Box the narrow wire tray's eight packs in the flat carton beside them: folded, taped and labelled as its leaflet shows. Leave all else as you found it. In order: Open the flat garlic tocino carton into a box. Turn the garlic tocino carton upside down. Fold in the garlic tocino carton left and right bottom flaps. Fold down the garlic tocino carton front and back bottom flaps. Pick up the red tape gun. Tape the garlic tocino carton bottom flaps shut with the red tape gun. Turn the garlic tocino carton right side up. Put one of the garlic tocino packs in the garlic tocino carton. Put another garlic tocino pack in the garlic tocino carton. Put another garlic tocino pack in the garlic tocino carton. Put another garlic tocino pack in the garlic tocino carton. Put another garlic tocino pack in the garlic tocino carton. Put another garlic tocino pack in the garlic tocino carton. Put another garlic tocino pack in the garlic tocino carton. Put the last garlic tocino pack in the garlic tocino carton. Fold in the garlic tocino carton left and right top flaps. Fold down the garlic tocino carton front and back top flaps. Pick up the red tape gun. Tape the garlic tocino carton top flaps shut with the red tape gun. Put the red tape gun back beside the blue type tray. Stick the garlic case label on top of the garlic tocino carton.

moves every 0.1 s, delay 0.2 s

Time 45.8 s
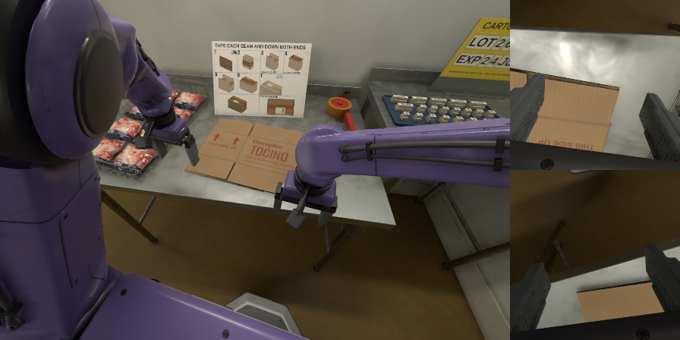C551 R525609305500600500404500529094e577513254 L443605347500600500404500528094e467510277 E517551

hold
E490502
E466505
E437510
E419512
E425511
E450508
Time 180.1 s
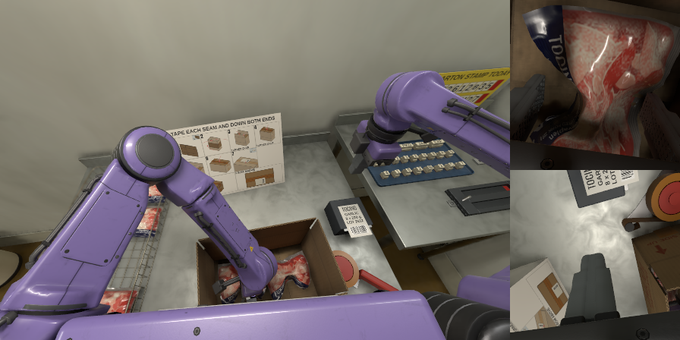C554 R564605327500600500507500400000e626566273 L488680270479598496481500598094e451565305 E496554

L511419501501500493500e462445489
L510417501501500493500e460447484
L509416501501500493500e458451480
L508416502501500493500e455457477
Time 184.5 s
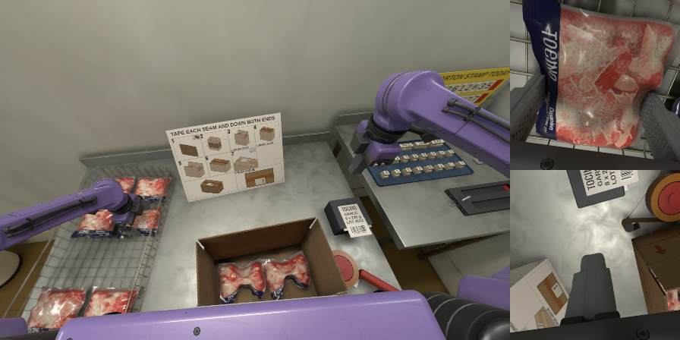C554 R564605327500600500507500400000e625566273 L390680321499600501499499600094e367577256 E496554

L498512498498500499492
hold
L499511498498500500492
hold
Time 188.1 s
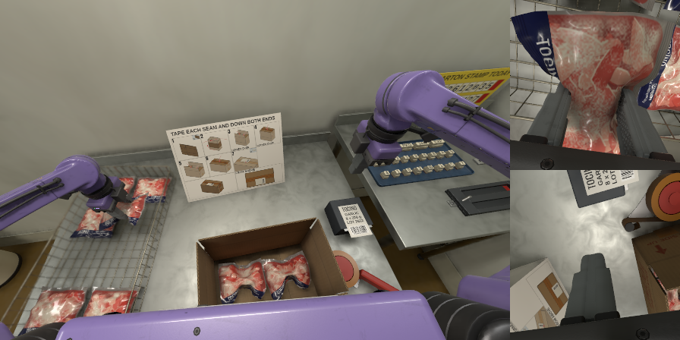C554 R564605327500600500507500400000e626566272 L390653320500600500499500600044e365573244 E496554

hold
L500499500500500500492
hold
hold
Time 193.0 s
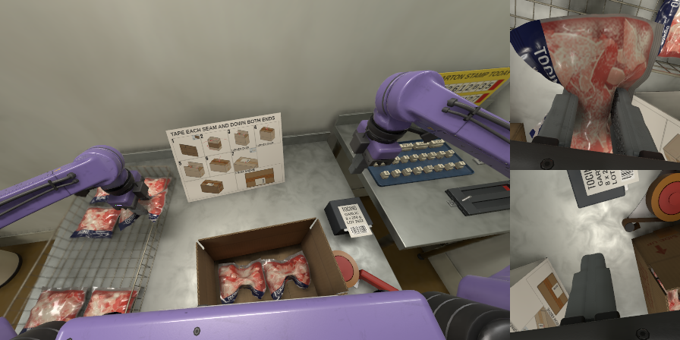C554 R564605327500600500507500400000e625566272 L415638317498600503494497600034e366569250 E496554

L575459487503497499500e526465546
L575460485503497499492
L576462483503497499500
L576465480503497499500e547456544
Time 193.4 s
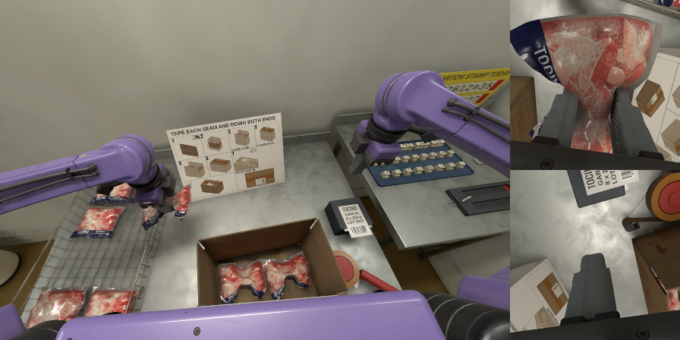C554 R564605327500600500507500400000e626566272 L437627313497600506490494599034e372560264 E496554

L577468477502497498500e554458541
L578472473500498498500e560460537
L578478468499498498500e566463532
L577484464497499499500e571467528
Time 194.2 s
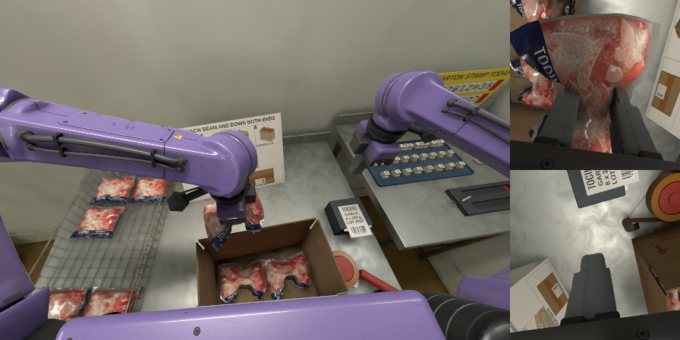C554 R564605327500600500507500400000e626566272 L486608298498600508485491598033e409534289 E496554

L567514458495497498500e572499507
L555531466495498498500e564510508
L537553478e550521512
L519571490e538530514
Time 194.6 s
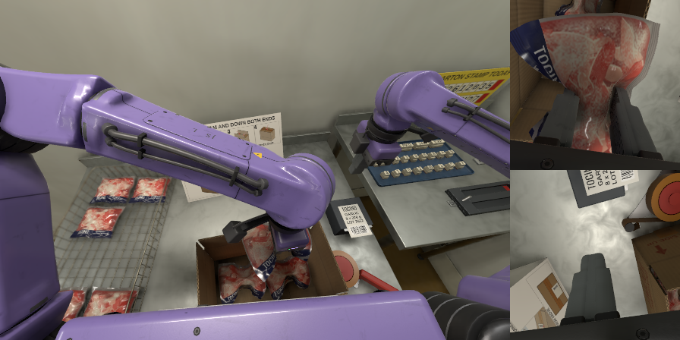C554 R564605327500600500507500400000e625566273 L513608282498600503482497598033e434530292 E496554

L508581497e531536515
L504584500e530539514
L505584501e531542512
L506584501e529551512
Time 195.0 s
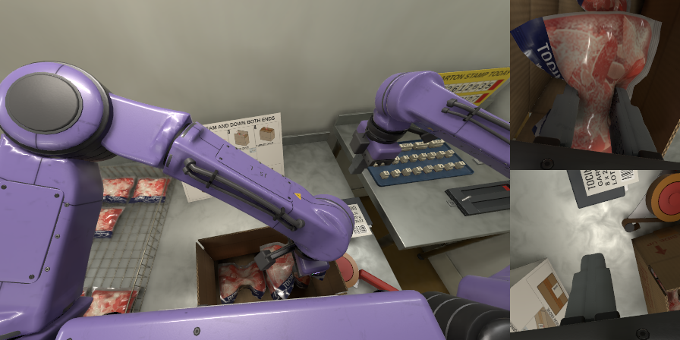C554 R564605327500600500507500400000e625566272 L522628277499600500481500598033e449538296 E496554

L506585501e519569515
L505577501e507580515
L503559501e499571511
L502537501e494550507
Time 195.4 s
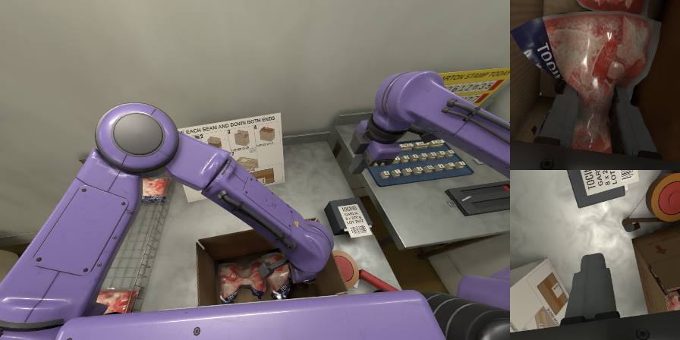C554 R564605327500600500507500400000e625566273 L524656277499600499481500598033e458554301 E496554

L501518501501500499500e495527502
hold
L500504500501500500492
hold
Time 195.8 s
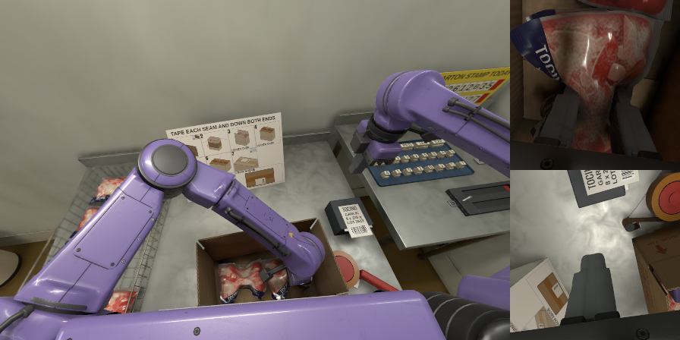C554 R564604327500600500507500400000e626566272 L525670277500600499481501598033e458573303 E496554

L500503500500500500500
hold
L499503500500500500492
hold
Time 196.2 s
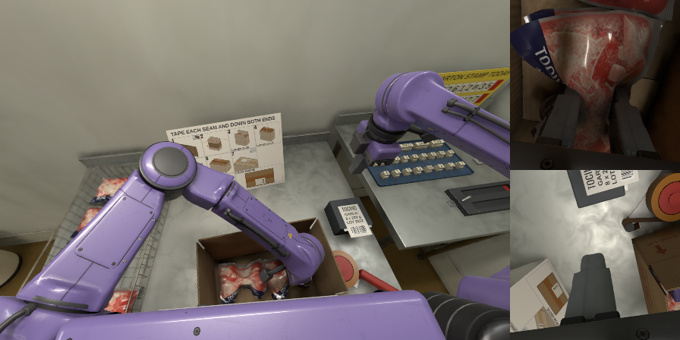C554 R564605327500600500507500400000e626566273 L525671278500600500481500598031e458574304 E496554

hold
L500502501
hold
hold
hold
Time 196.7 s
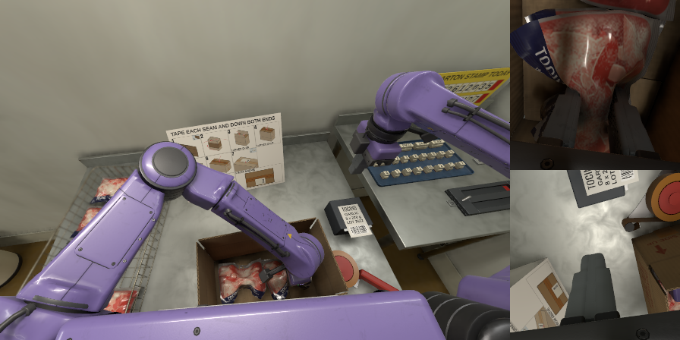C554 R564605327500600500507500400000e626566272 L525671277500600500481500598030e457574304 E496554

hold
hold
hold
L499502500500500500492
hold
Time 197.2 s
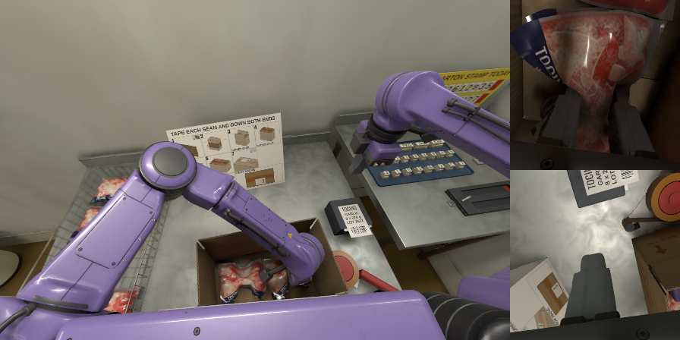C554 R564605327500600500507500400000e626566273 L525671277500600500481500598030e458574304 E496554

hold
L500502501
hold
hold
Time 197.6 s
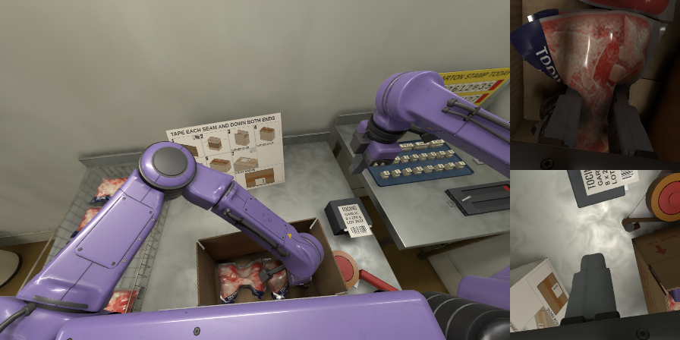C554 R564605327500600500507500400000e626566272 L525671277500600499481501598029e457574304 E496554

L500503501501500500540
L500503501501500500540
L500502500501500500540
L500501500500500500525
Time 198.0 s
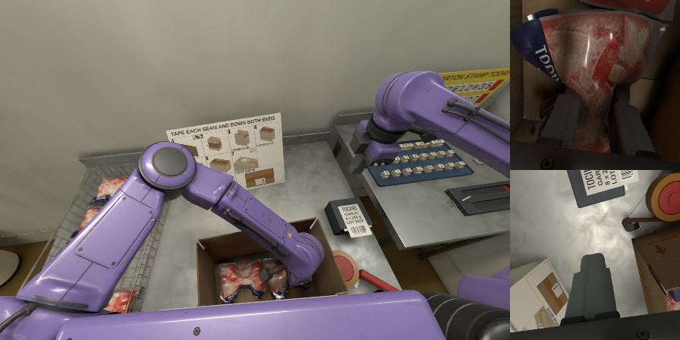C554 R564605327500600500507500400000e626566273 L525671278500600499481501598046e457574304 E496554

hold
hold
L499485500
L497459500e490476502
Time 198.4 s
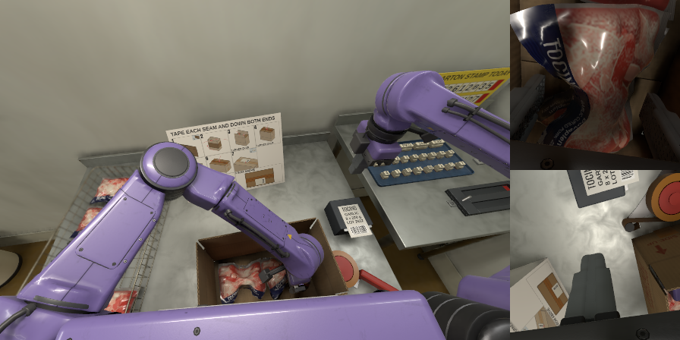C554 R564605327500600500507500400000e626566272 L525672278500600500481500598094e458574304 E496554

L496433499e483460502
L495419499e478452500
L495414499e479449496
L495413499e478450493
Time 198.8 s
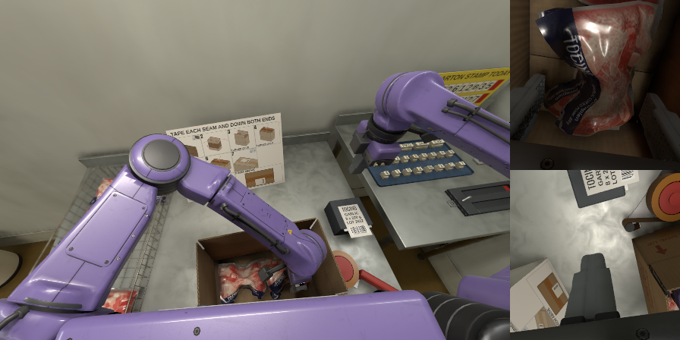C554 R564605327500600500507500400000e625566272 L524662277500600500481500598094e455568304 E496554

L495413499e479452490
L495414499e479456488
L483423502498501501500e469464489
L463441506495503502500e452477492
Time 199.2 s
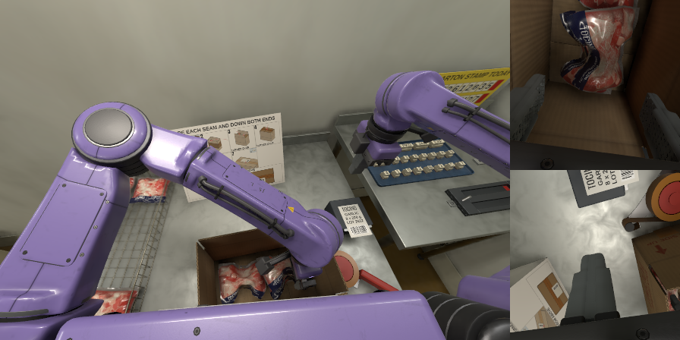C554 R564605327500600500507500400000e626566272 L523634277501600500481500598094e447551303 E496554

L442464511492504502500e434493495
L426485515490505502500e420509495
L418500517490505502500e413520491
L414507518490506502500e412526482
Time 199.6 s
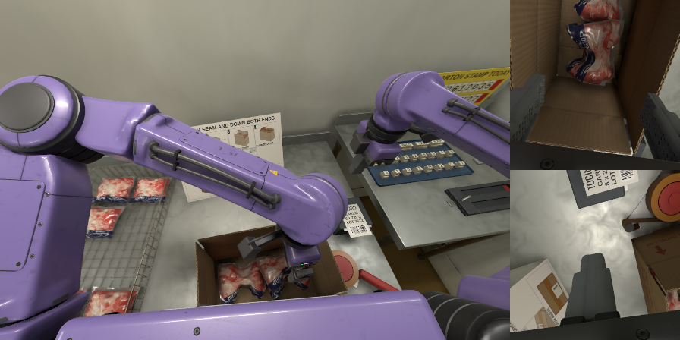C554 R564605327500600500507500400000e625566273 L513612279500600497483503598094e433542300 E496554

L414511518490505502500e414528472
L415512518491505502500e419529463
L415514518492504502500e426529455
L416516519493504501500e433529448
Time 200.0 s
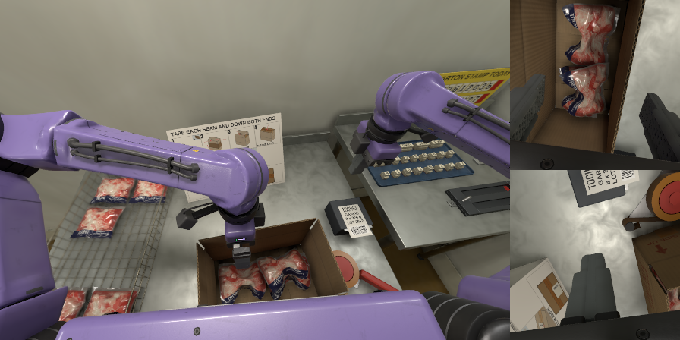C554 R564605327500600500507500400000e626566272 L487613284498599486489514598094e405549295 E496554

L416519520495504501500e442529444
L417522521496504501500e449529441
L418524521498503501500e459527441
L419526522499503501500e467526443
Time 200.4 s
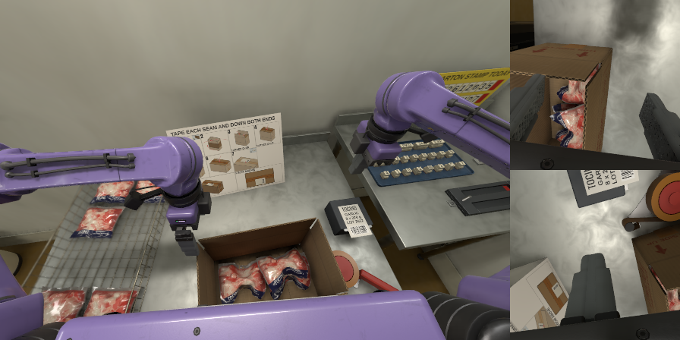C554 R564605327500600500507500400000e626566272 L460617291498597478493522597094e381559279 E496554

L419527522
L418528523500502500500
L418529522501502500500
L418530523502502500500
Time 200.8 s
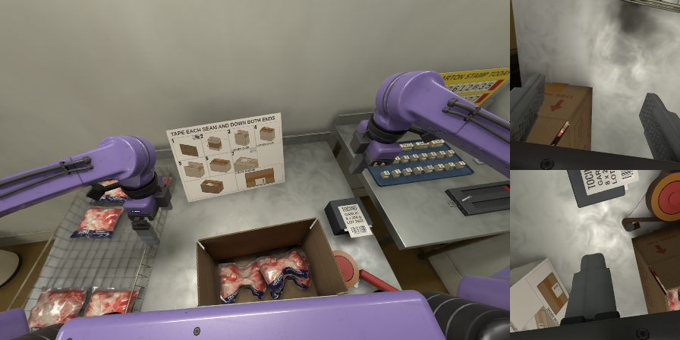C554 R564605327500600500507500400000e626566272 L434625298497597476497524597094e369568260 E496554

L419530522504502500500
L419530522504502499500
L419529522506502499500
L418529522506502499500
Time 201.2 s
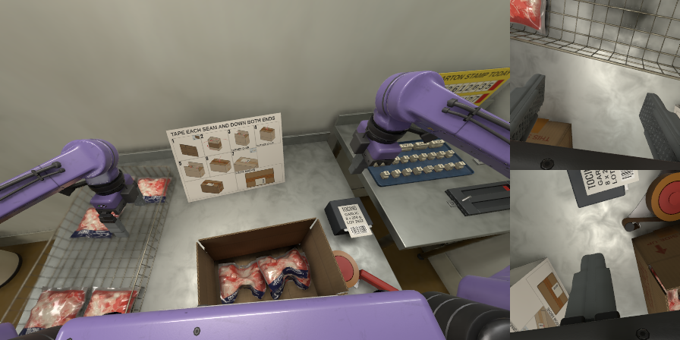C554 R564605327500600500507500400000e626566272 L407634305498597478499522598094e365572246 E496554

L418529522508501500500
L417529521509501500500
L417529520511501500500
L417528520513501500500
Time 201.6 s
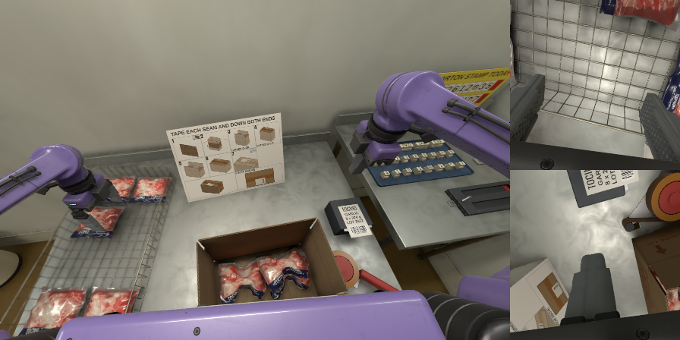C554 R564605327500600500507500400000e626566272 L381644313500599484501516599094e364574241 E496554

L430522516512501501500
L455514510
L479506504
hold
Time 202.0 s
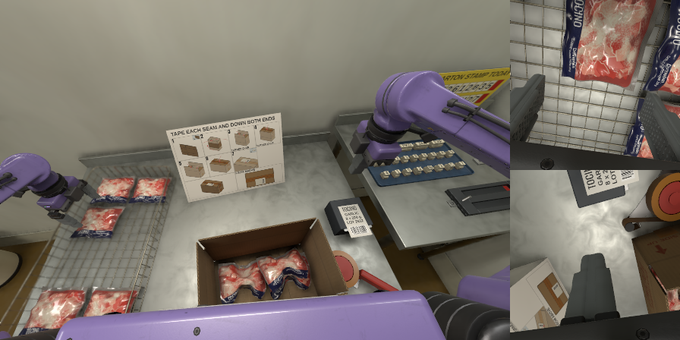C554 R564605327500600500507500400000e626566272 L356653319501600496502504600094e364575241 E496554

hold
hold
L500518499
L500536498
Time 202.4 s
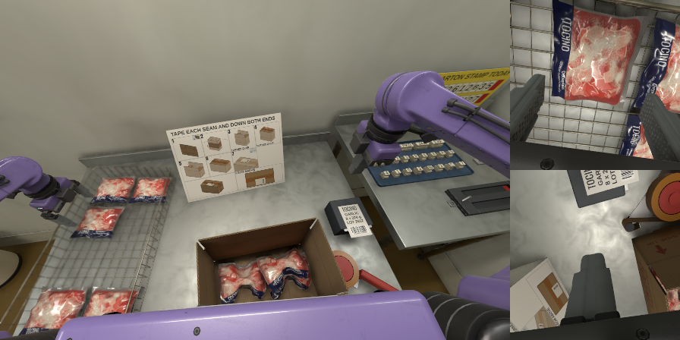C554 R564605327500600500507500400000e626566272 L350654320500600500503500600094e364575241 E496554

L501551498
L501554498e504511517
L501549499
L501543499
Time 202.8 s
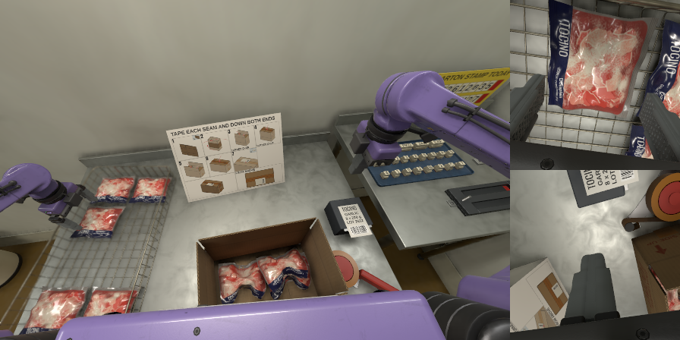C554 R564605327500600500507500400000e626566273 L350663320500600500502500600094e365576244 E496554

L501537499
L500534499
L500525499
L500518499500500499492
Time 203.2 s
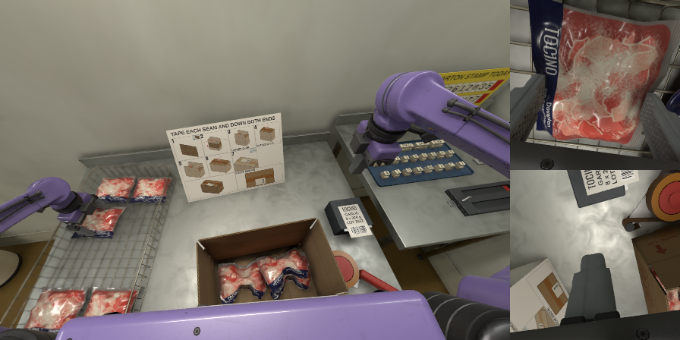C554 R564605327500600500507500400000e626566272 L351678320500600499502501600094e366580250 E496554

hold
L499514499499500499492
hold
L499512498499500500492
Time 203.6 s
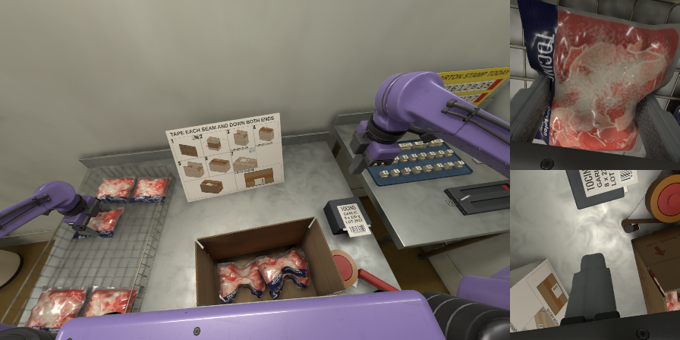C554 R563605327500600500507500400000e624566273 L350681321500600501502499600085e365581253 E496554

hold
L499511499499500500492
hold
L499511499499500500492
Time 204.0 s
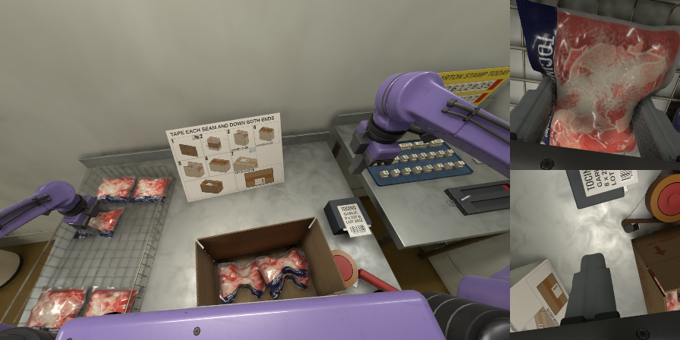C554 R564605327500600500507500400000e625566273 L350681320500600500502500600075e365581253 E496554

hold
L499511498499500500492
hold
L498510498500500499492
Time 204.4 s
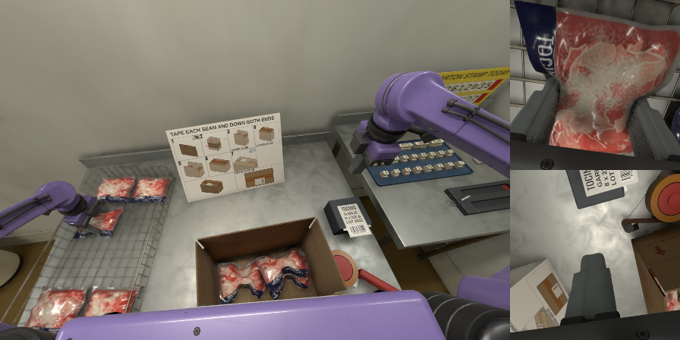C554 R564605327500600500507500400000e625566273 L350682320500600500502500600066e366581253 E496554

hold
L498510499500500500492
hold
L499509499499500500492
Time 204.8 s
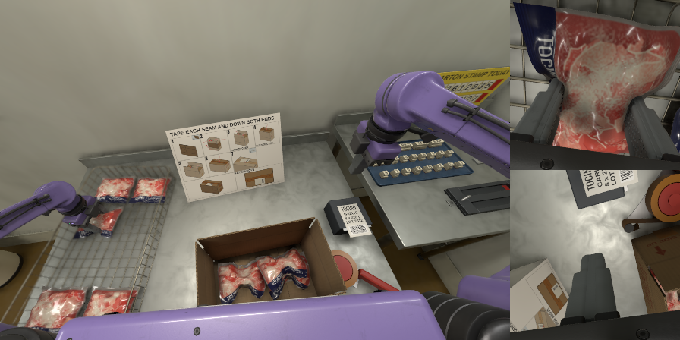C554 R564605327500600500507500400000e625566273 L350682320500600500502500600059e365581252 E496554

L498508499
L498506499
L498504499500501500492
L499501499500500500492
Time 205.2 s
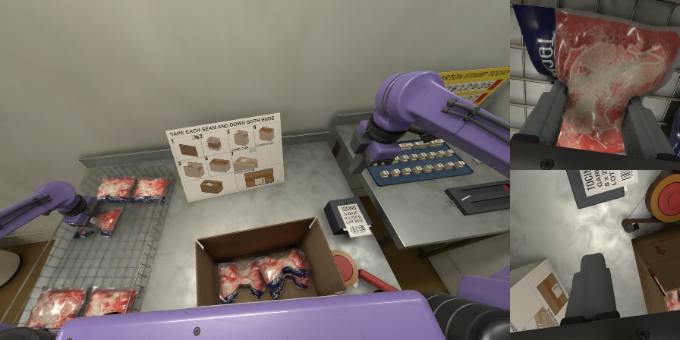C554 R564605327500600500507500400000e625566273 L350682320500600500502500600053e365581252 E496554

L499493499
L499481499499500500500
L499462499499500500492
L500442500
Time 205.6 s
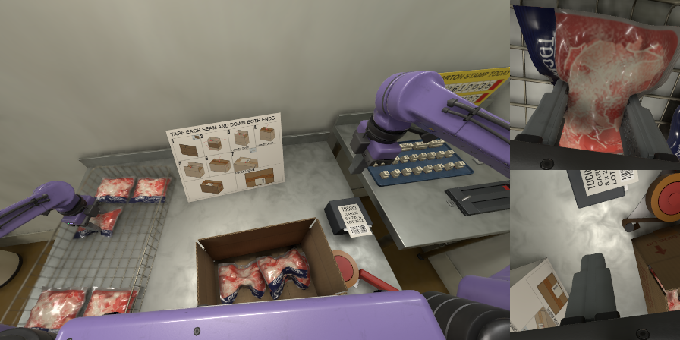C554 R564605327500600500507500400000e625566273 L351681320500600501502499600050e366580251 E496554

L500429499
L501428499
L500448499500500500492
L500472500
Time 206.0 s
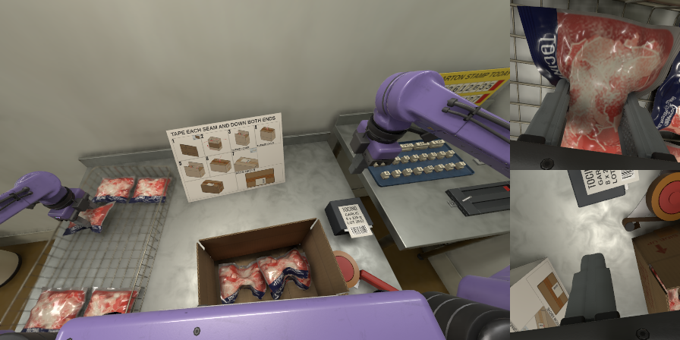C554 R564605327500600500507500400000e626566272 L351666319500600500502500600048e365577244 E496554

hold
L500497501
L500499500500500500492
hold
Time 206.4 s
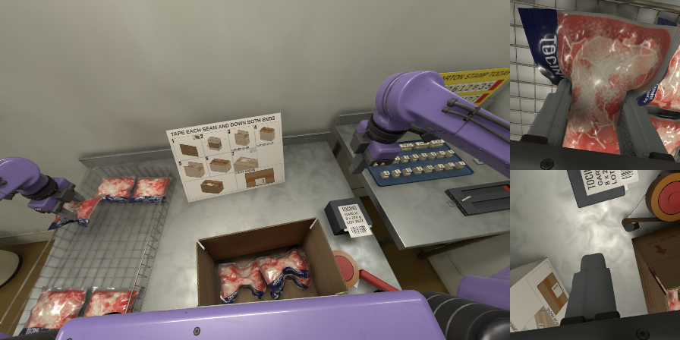C554 R564605327500600500507500400000e626566273 L351653319500600500502500600045e364575240 E496554

hold
hold
L500499500500500500492
hold
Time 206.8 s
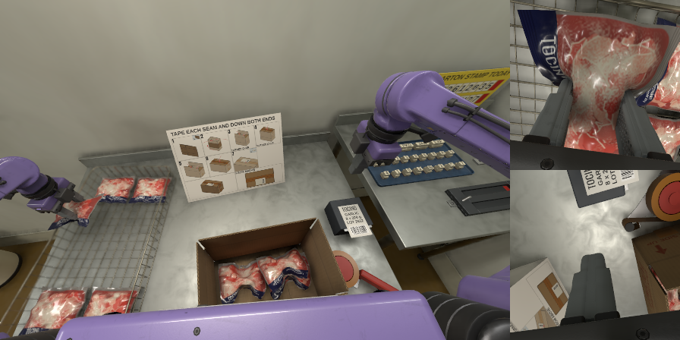C554 R564605327500600500507500400000e626566272 L351653319500600500502500600043e364575240 E496554

L501499500
hold
L501499500500501500492
hold
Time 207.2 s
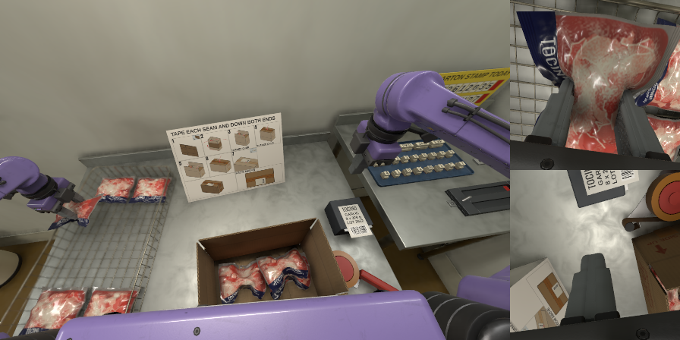C554 R564605327500600500507500400000e626566272 L351653319500600500502500600041e364575240 E496554

hold
hold
L500499500500500500492
hold
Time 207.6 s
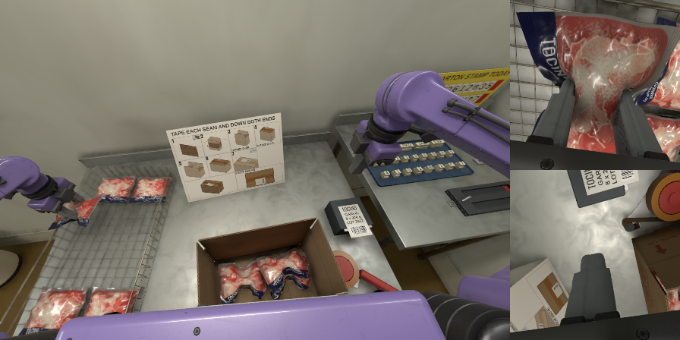C554 R564605327500600500507500400000e626566272 L351653319500600500503500600040e364575240 E496554

hold
hold
L501500500500500500492
hold
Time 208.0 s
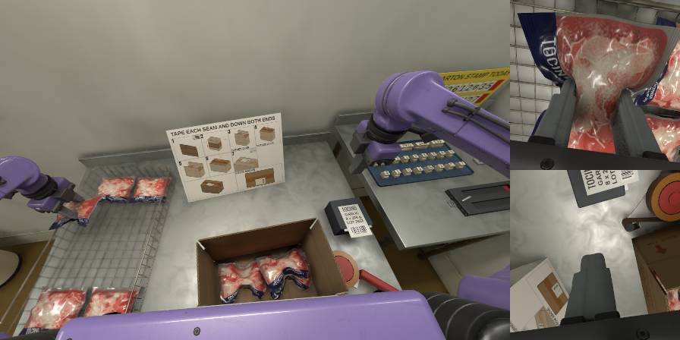C554 R564605327500600500507500400000e626566272 L351653319500600500503500600038e364575240 E496554

hold
L500499499
L500499499500500500492
hold
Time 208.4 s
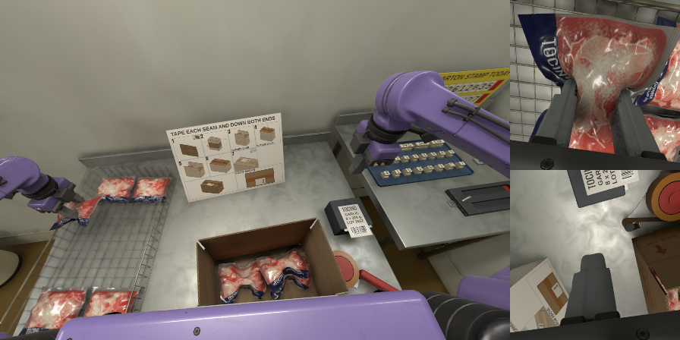C554 R564605327500600500507500400000e626566272 L351653319500600500503500600037e364575240 E496554

hold
hold
L500499500500500500492
hold
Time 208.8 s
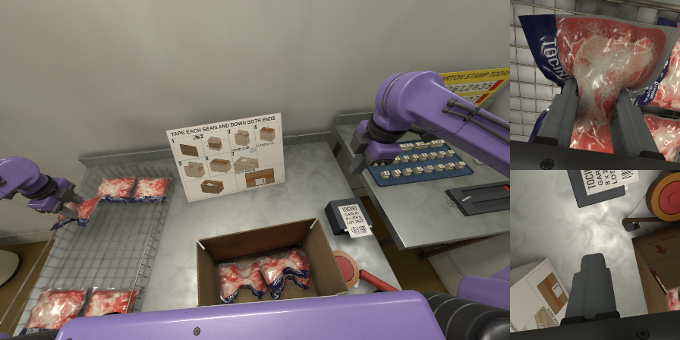C554 R564605327500600500507500400000e626566272 L351653319500600500503500600035e364575240 E496554

hold
hold
L501499500500500500492
hold
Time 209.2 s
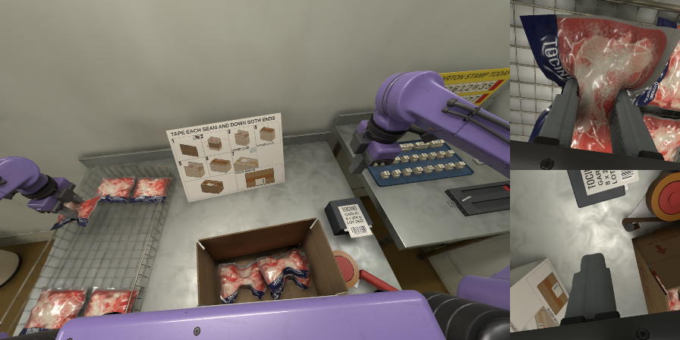C554 R564605327500600500507500400000e626566272 L351653319500600500503500600034e364575240 E496554

hold
hold
L500499500500500501492
hold
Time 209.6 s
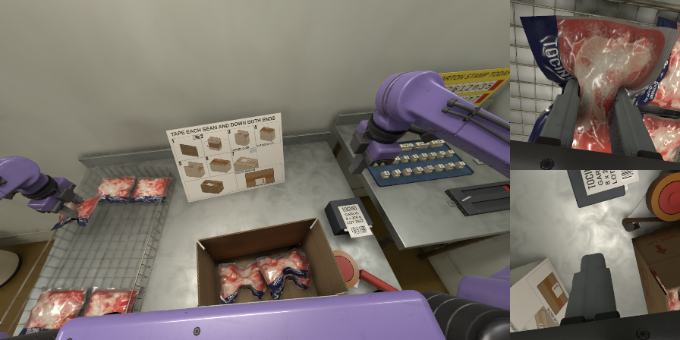C554 R564605327500600500507500400000e626566272 L351653319500600500503500600032e364575240 E496554

hold
hold
L500499500500500500492
hold
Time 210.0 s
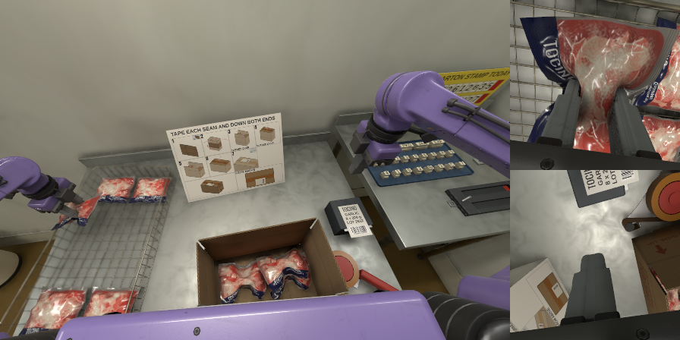C554 R564605327500600500507500400000e626566272 L351653319500600500503500600031e364575240 E496554

hold
hold
L500499499500500500492
hold
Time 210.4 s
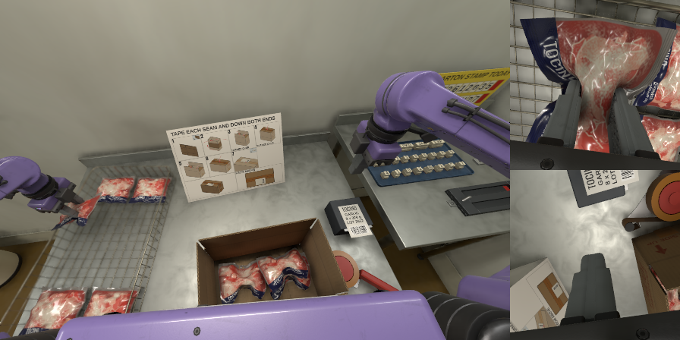C554 R564605327500600500507500400000e626566272 L351653319500600500503500600030e364575240 E496554

hold
hold
L501499500500500500492
hold
